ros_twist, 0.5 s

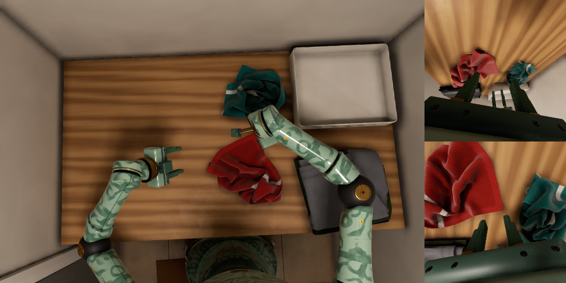R 619 -88 927, 0 1 -100, 93 35 0, 33. L 546 173 981, 22 -57 -79, 97 1 26, 60. Base. Camera 451 71 2025, 14 -1 -99, -7 -100 0

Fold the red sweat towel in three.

right_twist: {linear: {x: 0.005, y: -0.002, z: -0.077}, angular: {x: -0.01, y: 0.00, z: -0.02}}
right_gripper: {position: 0.033}
left_twist: {linear: {x: -0.001, y: 0.001, z: -0.003}, angular: {x: 0.00, y: 0.00, z: 0.00}}
left_gripper: {position: 0.060}
cmd_vel: {linear: {x: 0.000, y: -0.002}, angular: {z: -0.013}}
